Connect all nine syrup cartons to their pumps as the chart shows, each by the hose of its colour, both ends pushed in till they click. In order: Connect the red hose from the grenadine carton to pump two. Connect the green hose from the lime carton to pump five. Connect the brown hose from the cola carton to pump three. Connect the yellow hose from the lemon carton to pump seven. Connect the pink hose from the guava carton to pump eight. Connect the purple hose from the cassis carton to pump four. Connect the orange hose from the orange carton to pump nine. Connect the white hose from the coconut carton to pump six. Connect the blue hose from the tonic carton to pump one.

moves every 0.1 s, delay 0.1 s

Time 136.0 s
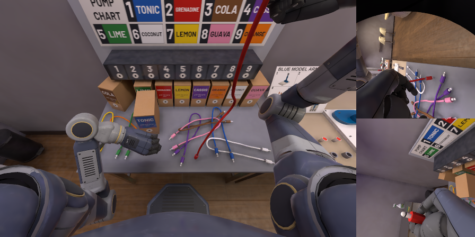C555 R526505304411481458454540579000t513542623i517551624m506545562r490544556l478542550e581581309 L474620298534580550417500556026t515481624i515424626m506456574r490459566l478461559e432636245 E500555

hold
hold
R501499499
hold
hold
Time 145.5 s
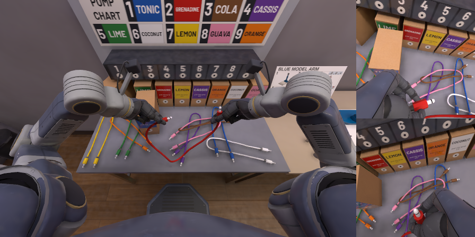C555 R531595310429568484529550581000t513542623i517550624m506545562r490544556l478542550e616593267 L485595310571568484530450419005t516470624i516443625m507456563r490457556l478459551e393591286 E500555

hold
L500499499500499500500
R499500499500499499500t504521491 L500498499t501483494i503519492
R500503499501495497500 L501493498500500498500
R500507499501489494500 L503486498500500496500
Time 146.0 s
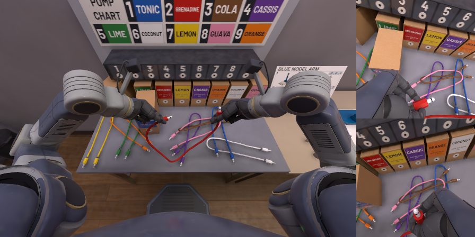C555 R531595310430569483528550582000t512542623i517550624m506545562r490544556l478542550e616593268 L485594310572568485530450419005t517469624i516442626m507455562r490457555l478458550e393591286 E500555

R501512498502481489500 L505476498500501492500
R501517498504474485500t505522490i504480490 L507467498500501489500
R500520498506470483500 L508462498500501488500e502491508
R500521497508469482500t506525488i505477488 L508460497500501487500
R501522496510468483500t506528486i505474485e499491510 L508459497500501486500
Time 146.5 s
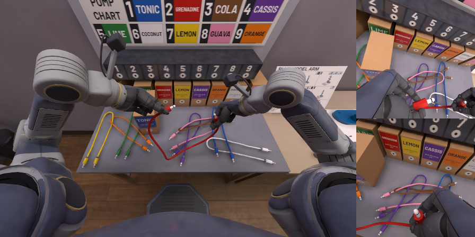C555 R533606309466587463496538592000t512542623i517550624m506545562r490544556l478542550e615589275 L489575309584552484519445419005t516469624i516442626m507455562r490457555l478458550e395587290 E500555

R501522496511467485500t507530485i506473484e500494506 L509460497500502487500
R501521495513467487500e500497501 L509460497500503487500
R501521494514468488500 L509460497500503487500
R500521494515468490500 L511460497500503487500
R499521494515468491500 L514462497500503487500
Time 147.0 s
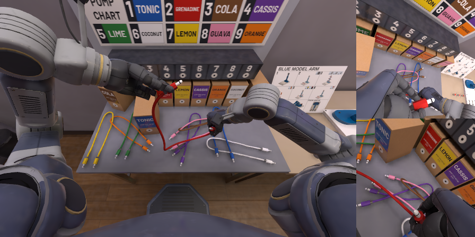C555 R535617307506597476453524585000t511543623i517550624m506545562r490544556l478542550e615588275 L494554308592533480503442418005t516469624i516442626m507455562r490457555l478458550e398583294 E500555

R496520493516468493500e506504484 L517463497501504487500
R493519493516468495500 L519464496501504487500
R491519493517467496500 L520464496501504487500
R490519493517467497500 L520465497501504487500e515491512
R490519493517467499500t508529485e510497470 L520465497501505487500
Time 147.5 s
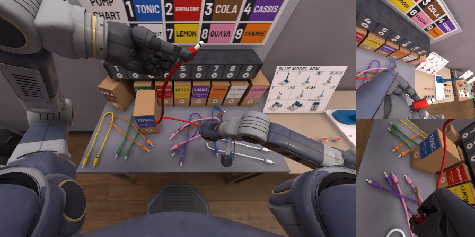C555 R532629306520596520410510542000t511543623i517550624m506545562r490544556l478542550e618591263 L505531306596508473481446418005t516469624i516442626m507455562r490457555l478458550e407576304 E500555

R490520493517466501500e512489469 L520464496501505488500
R491520494517466503500e513480473 L520464496502505488500
R492520495516467504500e512469488 L520466496502505488500
R493517496513472505500 L517472497502504490500
R494514496510476505500 L512477498502503492500
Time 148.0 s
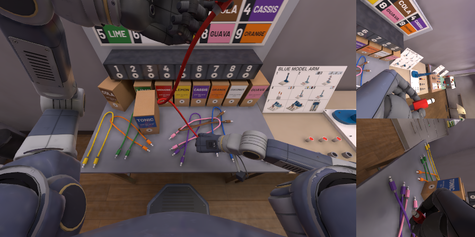C555 R526640304493585552401502484000t511543623i517550624m506545562r490544556l478542550e624579255 L516513305592489463463454419005t516469624i516442626m507455562r490457555l478458550e417571310 E500555

R494514496509478505500 L509480498501503493500
R496514498508482504500t508526487i505476486e475421576 L507485498501502495500
R498512503508487502500t509529485i506473484e461433576 L504491499501501496500
R495510502507487503500t508526487i505476487e470470547 L502494498
R495511499504491503500t507521490i503481490e488503518 L500496498500500499500
